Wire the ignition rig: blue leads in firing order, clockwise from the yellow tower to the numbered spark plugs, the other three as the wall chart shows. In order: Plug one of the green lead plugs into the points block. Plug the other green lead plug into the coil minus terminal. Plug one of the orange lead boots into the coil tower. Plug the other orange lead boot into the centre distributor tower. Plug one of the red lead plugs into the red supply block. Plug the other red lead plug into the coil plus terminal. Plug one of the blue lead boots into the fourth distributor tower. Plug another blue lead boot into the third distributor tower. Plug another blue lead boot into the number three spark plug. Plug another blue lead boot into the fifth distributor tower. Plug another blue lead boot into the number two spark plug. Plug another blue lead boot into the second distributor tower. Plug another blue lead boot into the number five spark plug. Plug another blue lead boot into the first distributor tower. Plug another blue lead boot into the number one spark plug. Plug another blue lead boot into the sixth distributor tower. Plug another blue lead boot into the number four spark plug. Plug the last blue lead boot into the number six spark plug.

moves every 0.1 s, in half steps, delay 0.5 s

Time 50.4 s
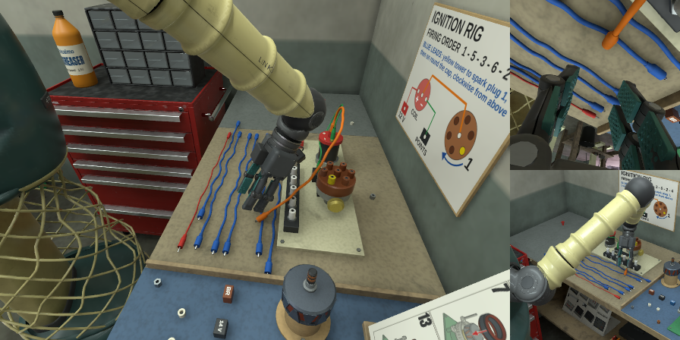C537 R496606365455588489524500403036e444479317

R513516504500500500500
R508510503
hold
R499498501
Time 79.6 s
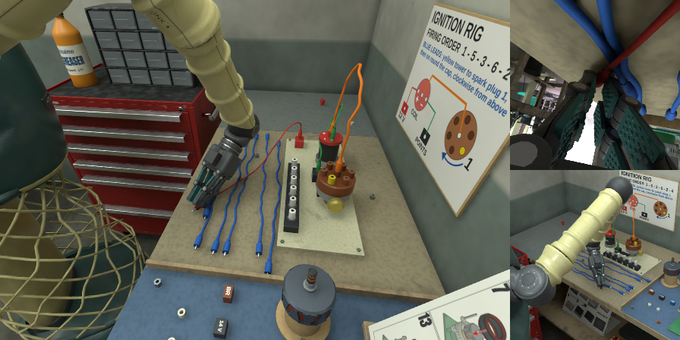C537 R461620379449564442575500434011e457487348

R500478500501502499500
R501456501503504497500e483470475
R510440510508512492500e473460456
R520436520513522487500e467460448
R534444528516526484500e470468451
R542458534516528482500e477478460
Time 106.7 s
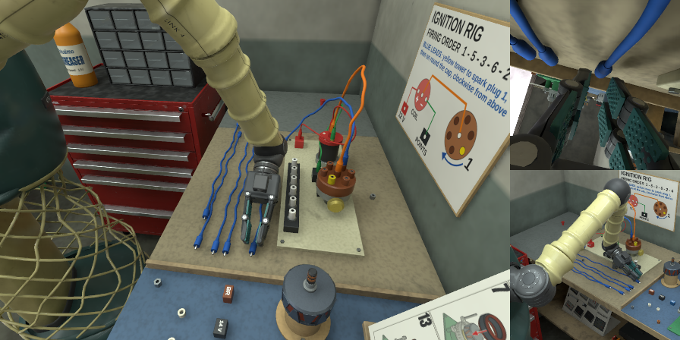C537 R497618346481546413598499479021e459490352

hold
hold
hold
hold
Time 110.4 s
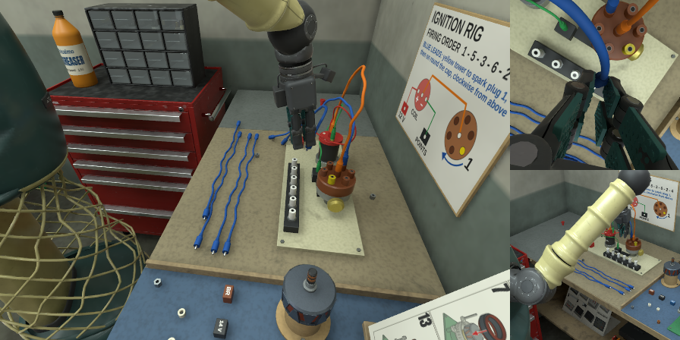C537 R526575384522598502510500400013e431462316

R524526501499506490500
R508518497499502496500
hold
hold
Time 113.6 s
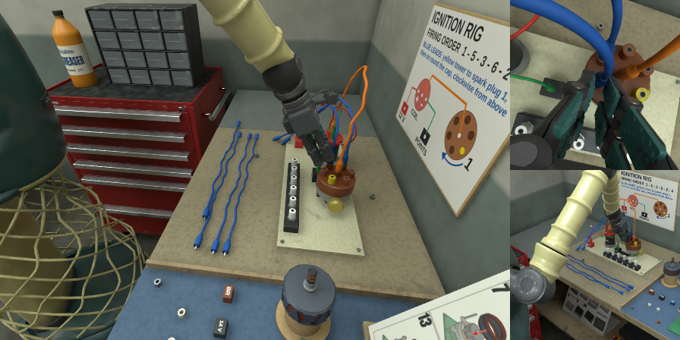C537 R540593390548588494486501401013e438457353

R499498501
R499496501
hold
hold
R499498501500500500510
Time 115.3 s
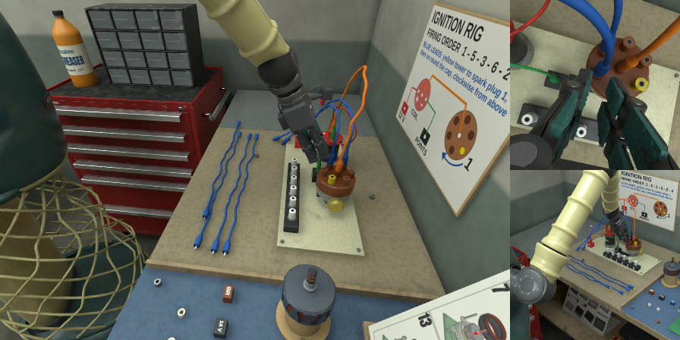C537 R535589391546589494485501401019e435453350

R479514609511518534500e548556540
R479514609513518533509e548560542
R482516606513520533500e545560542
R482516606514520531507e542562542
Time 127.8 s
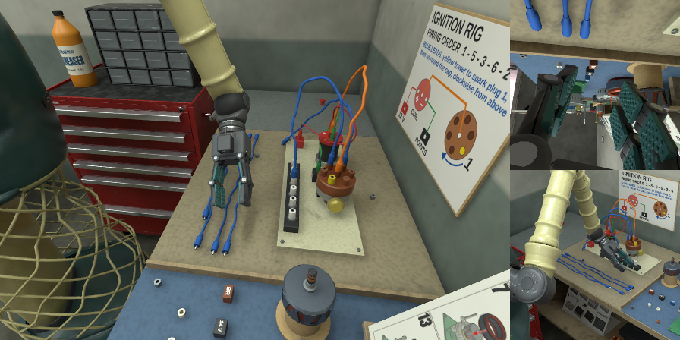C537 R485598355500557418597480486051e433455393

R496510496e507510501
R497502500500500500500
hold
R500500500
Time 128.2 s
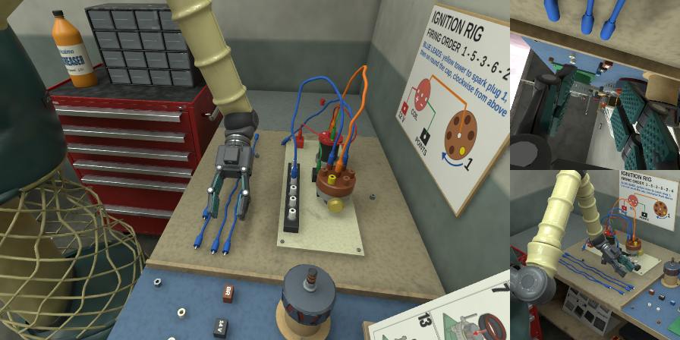C537 R483604352489547412599499487051e441466394

R500508497500500500468
R499526496
R500544494499500499500
R501548496
R500544497e521536501
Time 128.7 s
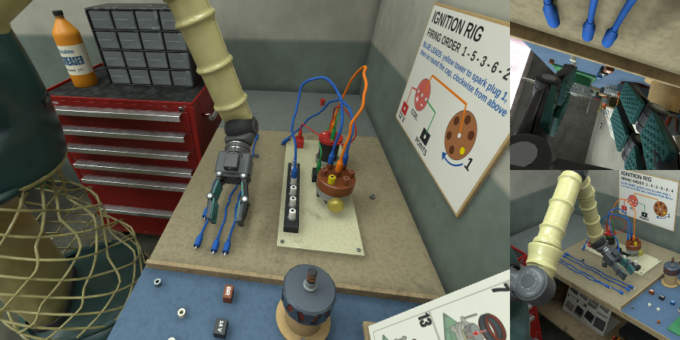C537 R482606351488546412599500487051e443469394

R499536499
R499526493
R499514484
R496504482
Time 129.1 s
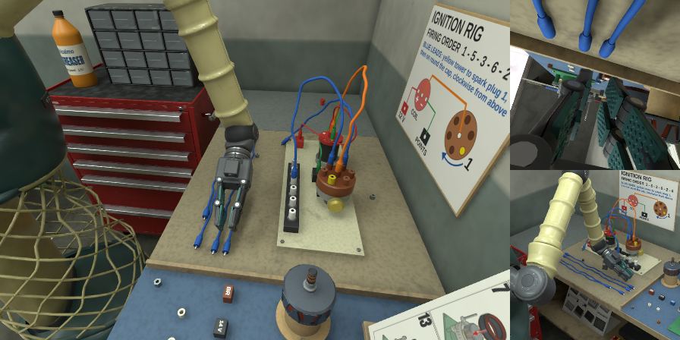C537 R482612350488546412599499487019e446473395

R496500490
hold
R500500503500500500481
hold
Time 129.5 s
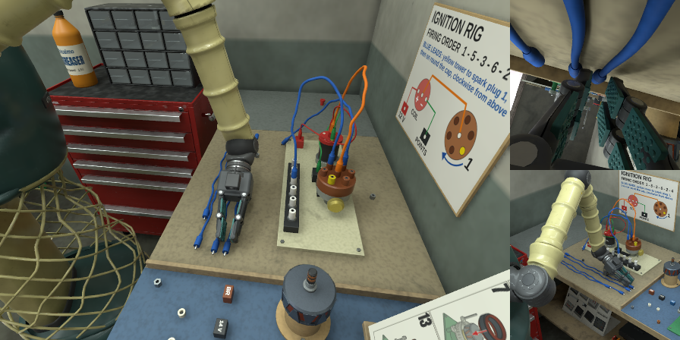C537 R482620349488545412599499487019e450480396

hold
hold
hold
hold
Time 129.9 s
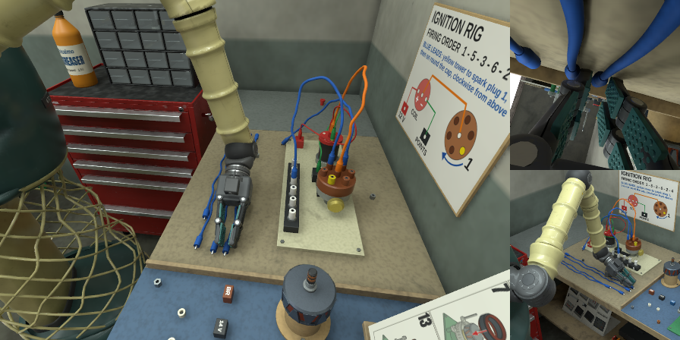C537 R482620347489546412599499487019e450480395

R500478500
R500452500503500500500
R496426507513498499500e458418460
R494410514523494497500e441392438
R492406523531492497500e426382421
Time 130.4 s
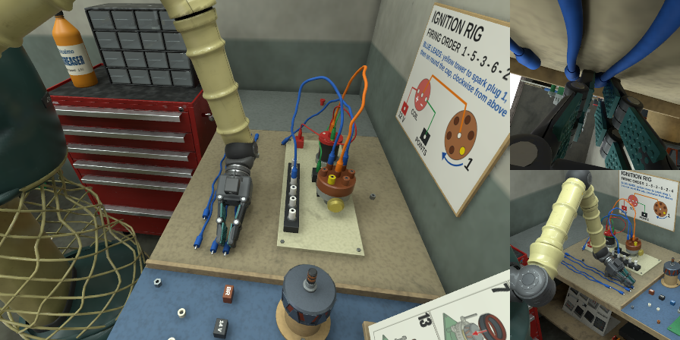C537 R482620347488546412599499487013e450480395

R492408528534490497500e419388408
R496420533535490499500e423406398
R504430533537492500500e432426393
R520444528537492500500e446450387
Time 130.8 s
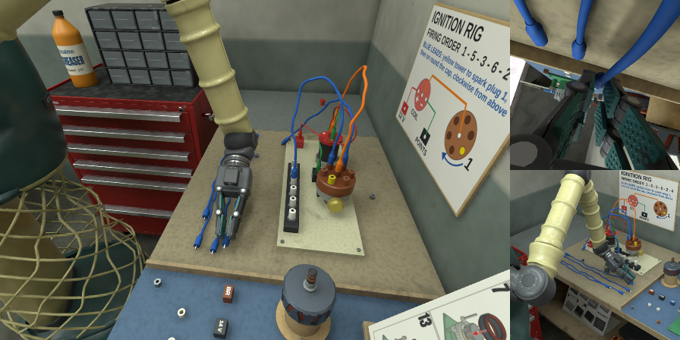C537 R482612348489549413599499488013e445471392

R534454523537490500500e462472383
R547464518537490500500e477492381
R557472517537490500500e489510381
R568480514537490503500
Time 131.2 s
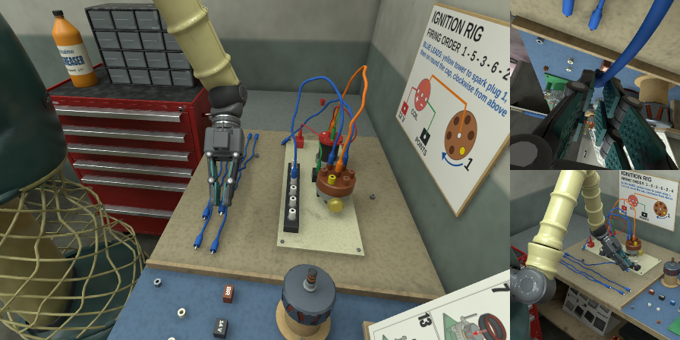C537 R481592353497569427600499495013e429447373

R575486513537490503500
R581488510537490503500
R585488511537490503500
R588488511537490503500e531574407
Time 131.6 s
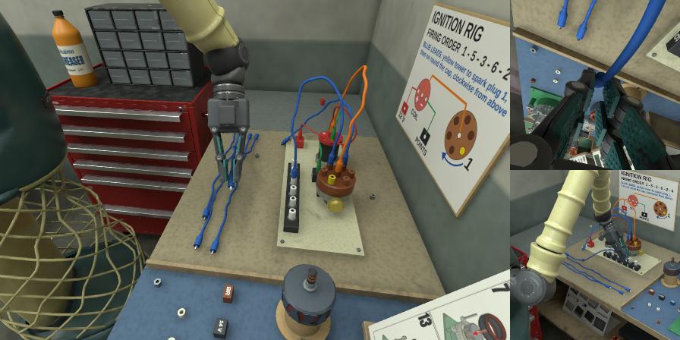C537 R487581359501586449600500502013e420440349

R593488511537488503500e537582415
R598488510537488506500e542586435
R600486513535488507500e549588456
R602486514534486506500
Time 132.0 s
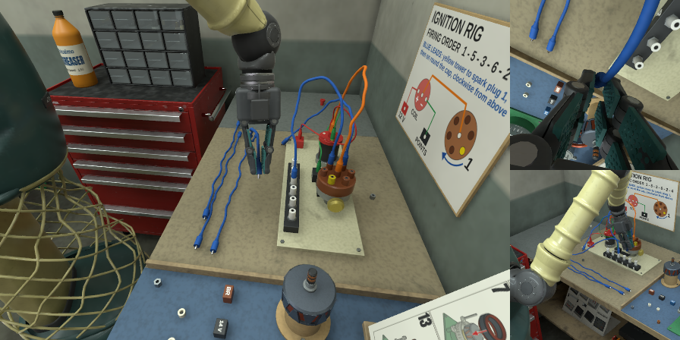C537 R503577362502596473600500510013e421448326

R605486514534486506500
R603488515534488508500
R599492520533488510500
R589502530533486510500
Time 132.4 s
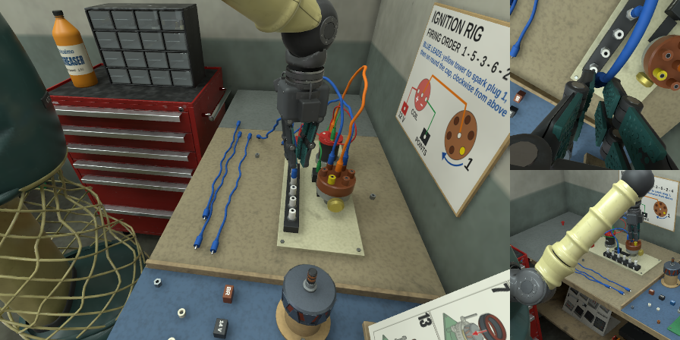C537 R522574364499600500598501518013e429464309

R574514539530488510500
R544526535520492506500
R513532524510496501500
R496520513
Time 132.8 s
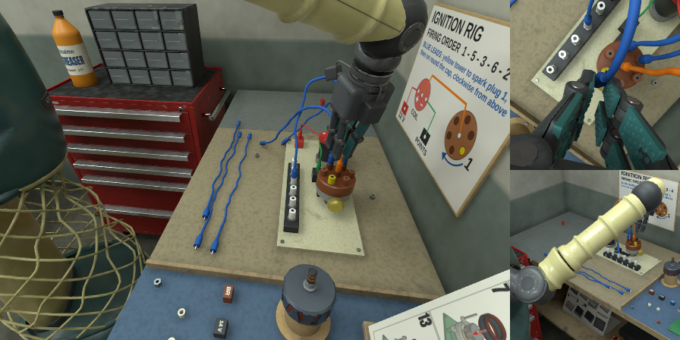C537 R544570367492597524596501529013e442482308

hold
R500500506
hold
R499500501
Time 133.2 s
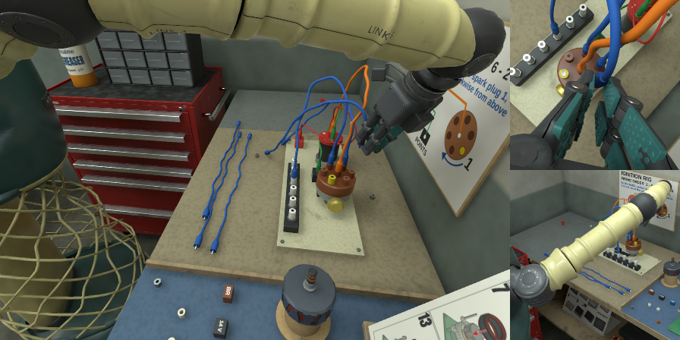C537 R560572373483589541593501537013e455499319

hold
hold
hold
R499518501
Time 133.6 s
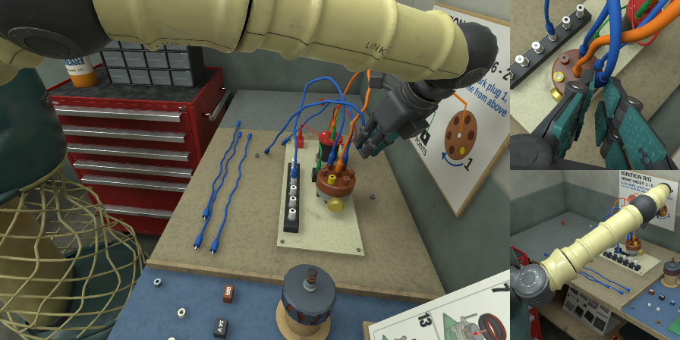C537 R560575374483589543593500538013e456501319

R497536500
R497550500
R499550501501500499500
R499544501
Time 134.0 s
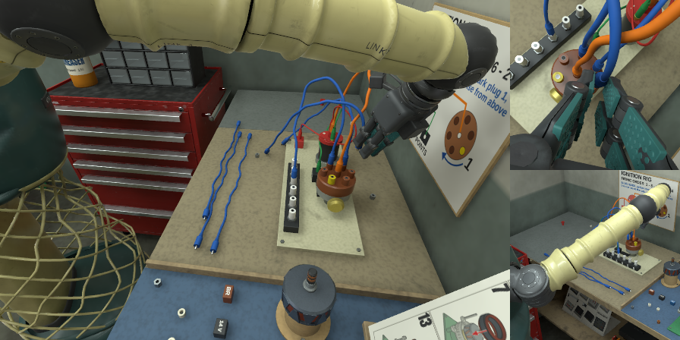C537 R560575374483589543593500538013e456501319

R497532500
R497524500
R499520501
R497518503
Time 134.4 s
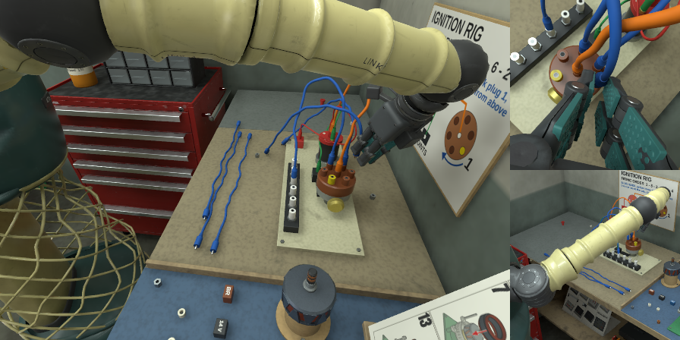C537 R560581374482589543593500538013e456503319

R497522503
R497524503
R497528503
R497524503
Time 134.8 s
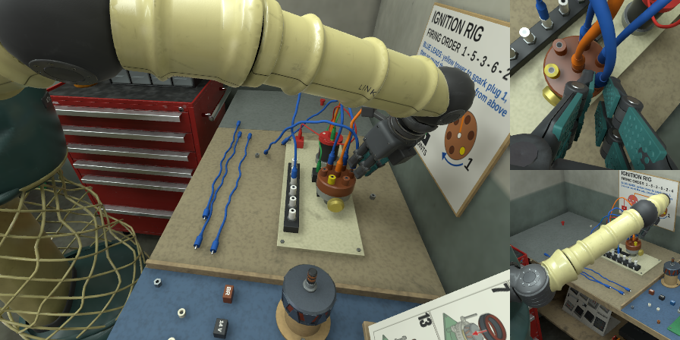C537 R560589374483588543593499538013e457507318

hold
R497520503
hold
R497518503
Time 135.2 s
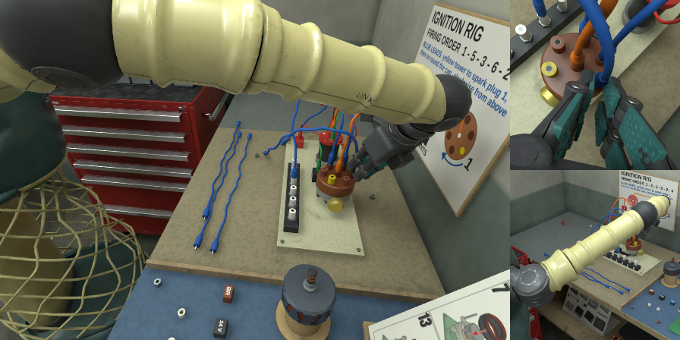C537 R560592374484588544593498537013e458508318

R497508500
R496498499
R496496499
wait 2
R499498501500500500500
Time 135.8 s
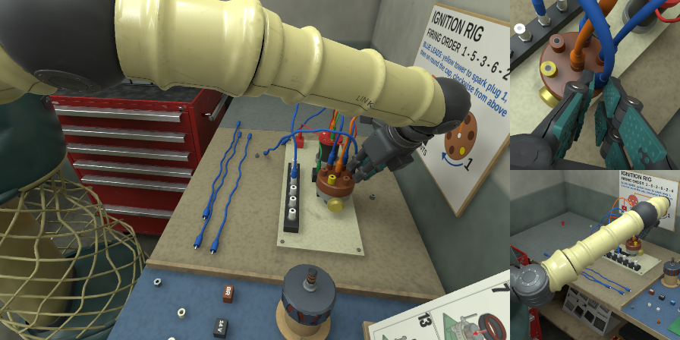C537 R560592374483588545593499537013e458509319

hold
hold
hold
R497498500500500500510
R497498500500500500506
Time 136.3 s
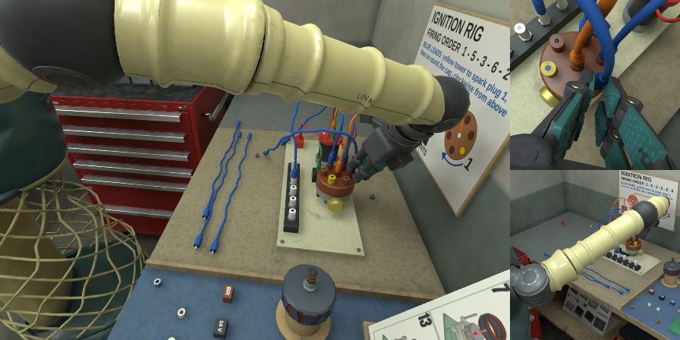C537 R560592374484588544593499537013e458507318

hold
hold
R501492496
R507480482497500500500
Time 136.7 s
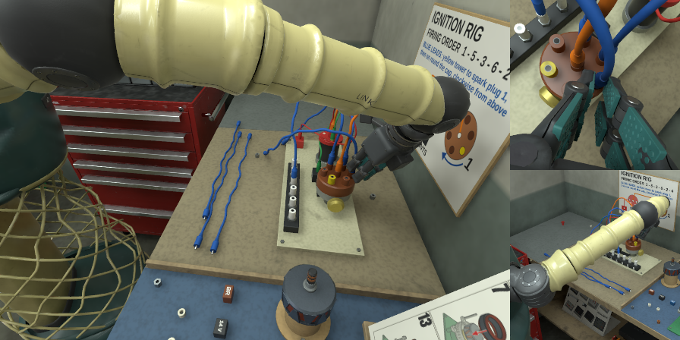C537 R560592374484588544593499537013e458508318

R508468469497504500500
R503456466496516499500
R494450469493528499500
R480446480492534497500
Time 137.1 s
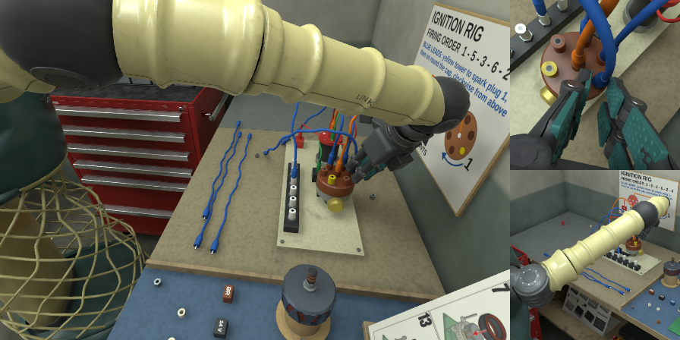C537 R559592374484588544593499537019e457508318

R470450490490536499500
R466450494490536499500
R462452499490536499500
R458452500489536500500
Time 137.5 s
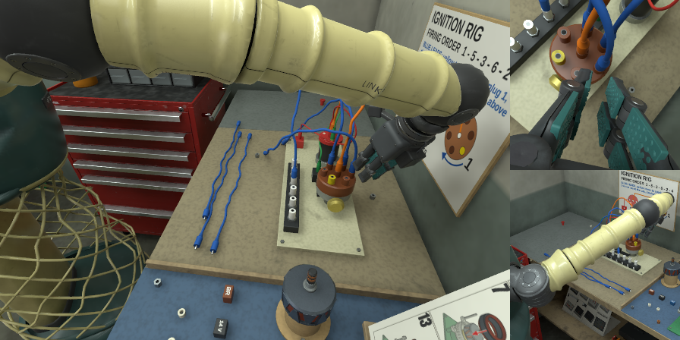C537 R561585367488589543596499529019e456504316

R455450503490536501500
R455450506490536501500
R453454507490536504500
R453454507490536504500
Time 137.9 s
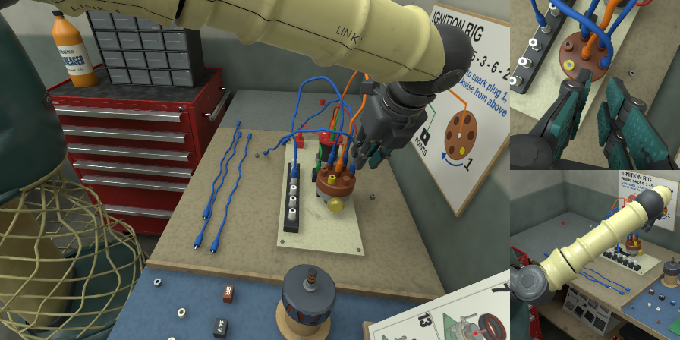C537 R555574365500592539600499503019e446490308

R453454510490536504500e455430523
R452458511490536504500
R453462513492536506500
R458466517492536506500
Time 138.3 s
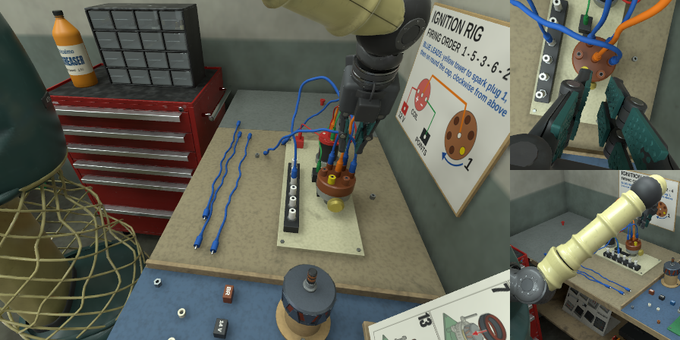C537 R545564366509595531597499475019e435474305

R458470520492536506504
R460474523492536508500
R462476524492534508503
R466482528493534507500
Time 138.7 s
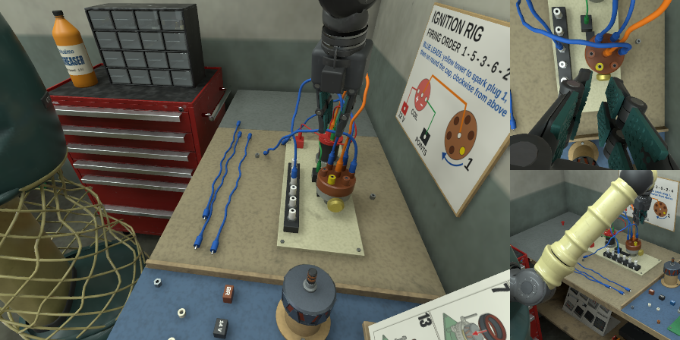C537 R535555367514597521587499450019e425459310

R468488530494536508503
R469492534494536508500
R472496537494536508500
R475502540496536510500
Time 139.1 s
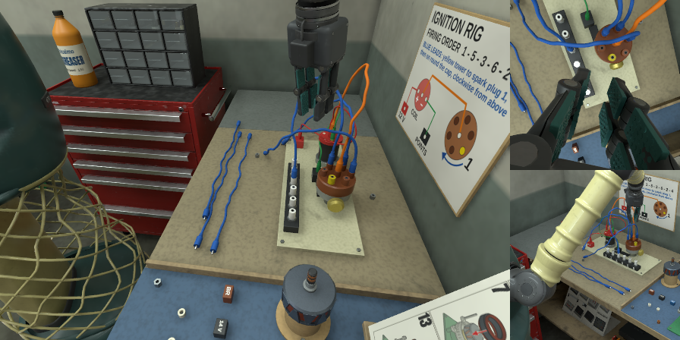C537 R526549371514598512570499428025e417445322

R475508542496536510505
R477512545496536510500
R482516550497536511500
R486520554497534511500
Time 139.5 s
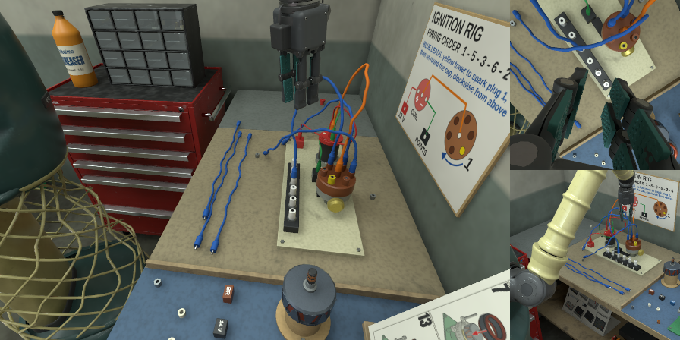C537 R519547378510599505548499412028e413437336

R487528555499534510505e518512558
R487530555500536508500
R487528552501536510500
R489526551501536510500
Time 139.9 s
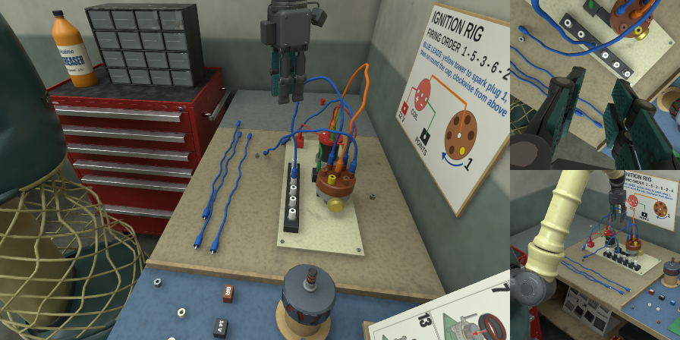C537 R514549387504600500523499403033e412434352

R490530550501536510505
R492530548501536510500
R490530547504536510500
R492530545506536508500
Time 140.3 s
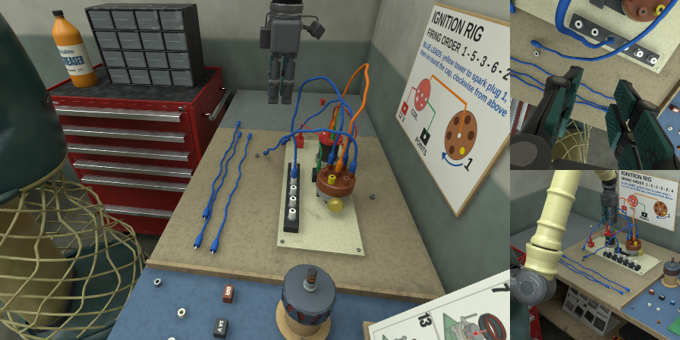C537 R512555399496600499496499400038e415436366

R492530542504536507505
R493530541504536507500
R493530541506536508500
R493532538507536507500
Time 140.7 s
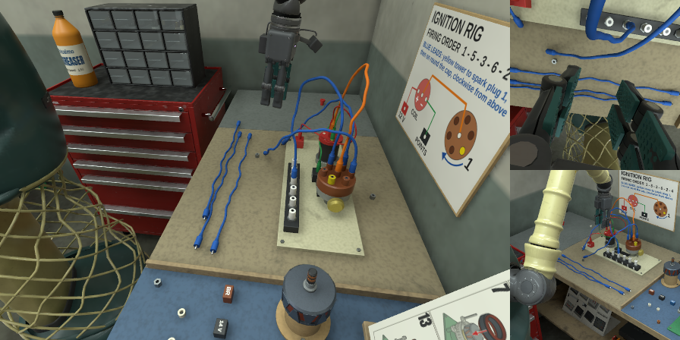C537 R510561410488599502469499405043e419439377

R494530537507536507500
R494530537506536506500
R496532535507536504503
R496532533507536504503
